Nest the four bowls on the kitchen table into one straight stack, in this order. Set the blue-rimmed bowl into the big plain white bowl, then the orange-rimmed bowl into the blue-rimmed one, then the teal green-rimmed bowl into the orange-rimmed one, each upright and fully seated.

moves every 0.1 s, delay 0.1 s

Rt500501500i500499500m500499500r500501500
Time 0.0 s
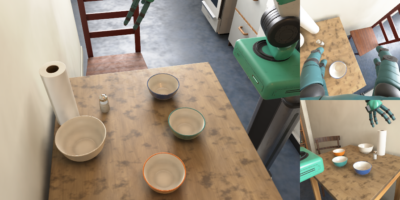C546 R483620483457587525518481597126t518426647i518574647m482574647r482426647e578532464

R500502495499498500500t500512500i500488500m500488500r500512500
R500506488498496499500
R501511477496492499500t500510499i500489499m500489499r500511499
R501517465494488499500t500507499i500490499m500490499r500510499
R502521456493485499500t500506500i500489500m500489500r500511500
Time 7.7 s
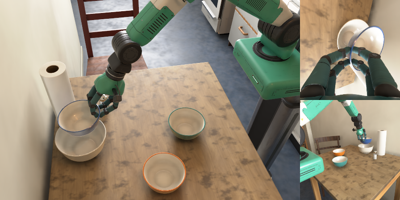C546 R452668401458589484417455468000t519496644i518509646m482509646r482495645e537568433

R498502496
hold
hold
hold
R499505500501500498500
R498512499502500495500
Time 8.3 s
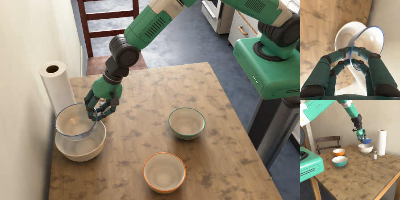C546 R451668399458589484417455468000t519496644i518509646m482509646r482495645e536569432

R496521498503500492500
R495526497504500490500
R494529497504500489500
R494528497504500490500t499523486m501458466r501539470
R495523498503500492500
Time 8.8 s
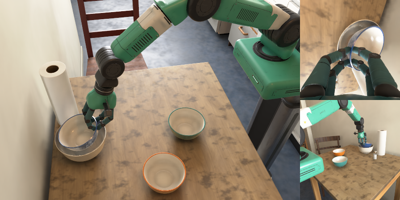C546 R450681398474596490411472466000t519496644i518509646m482509646r482495645e529583430

R497517499503500494500
R498512499502500495500
R498508499501500496500t499518490i501465476m501466476r501531479
R498504499t500506497i500487494m500487494r500512495
R498502499t500499500i500501500m500501500r500499500
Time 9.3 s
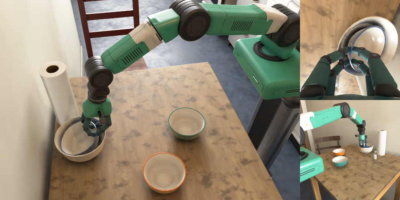C546 R449687398484599494408483465000t519495645i518509646m482509646r482495645e524598428

R498501499t500497500i500503500m500503500r500497500
R498500499t500496500i500505500m500505500r500496500
R498499499t499489500i500511500m500511500r500487500
R499497500t499487500i500509500m500509500r500485500
R501496500t499489501i500506500r500485500
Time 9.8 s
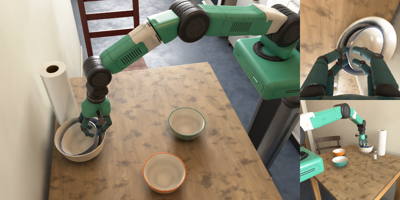C546 R448687398484598493408482465019t518483645i518518646m482518646r482486645e524598428

R502495501t500496501r500487501
Ri500498500m500499500r500494501
Rt500506499i500490497m500490497r500508499
Rt500507498i500489497m500489497r500512498
R500500500t500507498i500490497m500490497r500513498
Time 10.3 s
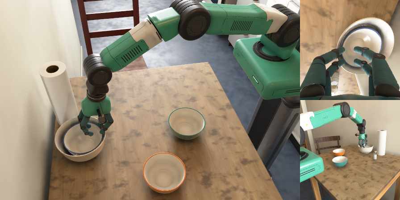C546 R448685398484598493408482465014t518483645i518513644m482513644r482484644e524597428

Rt500497501i500507502m500507502r500496502
R503496500500499501500i500509503m500509503r500493503
R507490500499499503500t500496502
R516485498498499506500
R526485495497498508500
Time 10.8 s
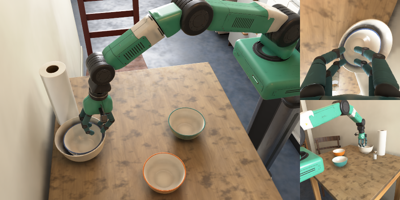C546 R451682398480598492409478464022t518481647i518519647m482519646r482482646e527588428

R534486493496496510500
R542487491495495512500
R548489490494495513500
R553491488494494512500
R555493486494493511500
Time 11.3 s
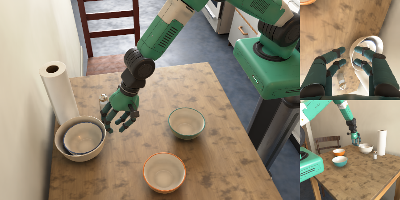C546 R472676392461590481419457460022t518481647i518519647m482519646r482482647e543564427

R557495485495492507500
R557496484498492503500
R556498483500491500500
R556501482500491500500
R554504483500490500500
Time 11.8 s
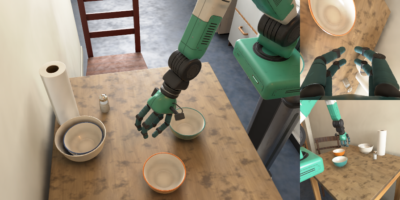C546 R500674384458586471429449451022t518481647i518519647m482519646r482482647e556553423

R553507482500490499500
R547513483500490499500
R538519484500491499500
R524521488500494499500
R511518493500497500500
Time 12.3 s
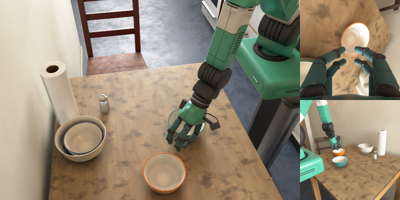C546 R521681376464586466437450440022t518481647i518519647m482519646r482482647e562555414

R503511497
R501506499
R500502499
R499501500
hold
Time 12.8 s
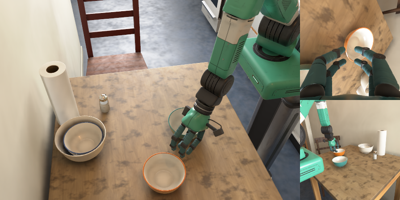C546 R522684375463586465438449440022t518481647i518519647m482519646r482482647e560557412

hold
hold
R499507499
R497514498
R494523496
R493526495t500505500i500495500m500496500r500505500
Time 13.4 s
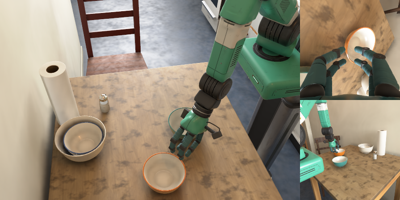C546 R521689374464586465438450440022t518481647i518519647m482519646r482482647e557562409

R495523496
R497517497t500505500i500495500m500495500r500505500
Rt500505500i500495500m500495500r500505500
R500503500t500505500i500495500m500495500r500505500
R500500500t500505500i500495500m500495500r500505500
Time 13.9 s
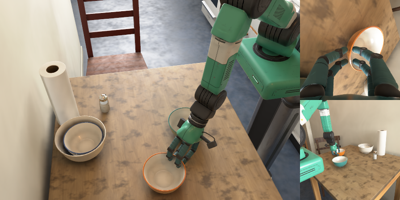C546 R519696373464586465438450440009t518488647i518513647m482513647r482488647e554568406

Rt500505500i500495500m500495500r500505500
Rt500505500i500499500m500495500r500505500
Rt500501499i500497499m500498499r500502499
Rt500512493i500480489m500481490r500518490
Rt500524485i500464477m500466478r500533478
R500499500t500531479i500457467m500458468r500541468
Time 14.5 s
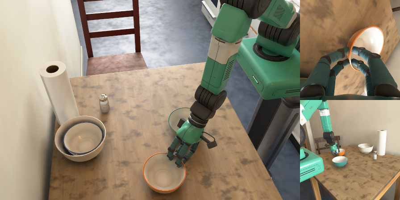C546 R519697373464586465438450440000t518493646i518509646m482508646r482493646e554568406

R500493500t500529480
R499486500r500539470
R495474501500501500500
R489462504500503499500
R479454506500504500500
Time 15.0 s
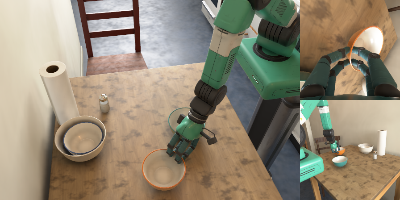C546 R517687373464587466436451441000t519495645i518509646m482508646r482494645e557561411

R468455510500506500500
R458461513500508500500
R451469516500509499500
R448477518501510499500
R446483519501510499500
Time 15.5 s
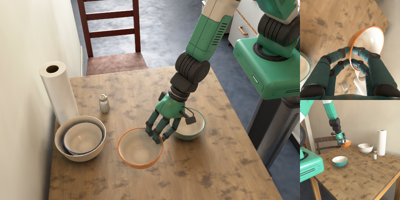C546 R499670380461588471429452448000t519495645i518509646m482508646r482494645e558553421

R445488521500509500500
R444491522500509500500
R444494523500509500500
R444497523500509500500
R448500522500508500500
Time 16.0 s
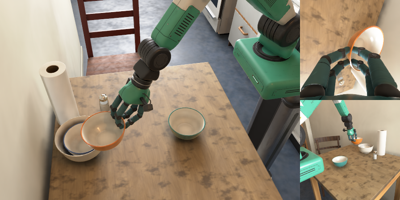C546 R468666392459589480420454461000t519495645i518509646m482508646r482494645e545560430

R454502520500507500500
R463504516500505501500
R475505511500503501500t499527482m500459468
R487504506
R495502502500501501500
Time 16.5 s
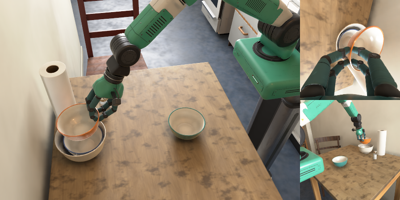C546 R452668399459589483417455467000t519495645i518509646m482508646r482494645e537568432

R498500500
hold
hold
hold
R500505500501500499500
R499511500502500496500
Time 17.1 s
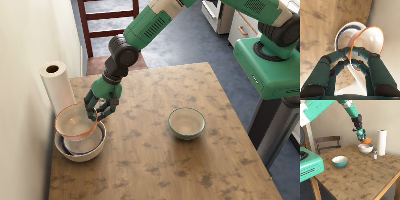C546 R451668399458589484417455468000t518495645i518509646m482508646r482494645e536570432

R498519499503500493500
R497523499503500491500
R498526499504500490500
R498525499504500491500
R499521499503500493500
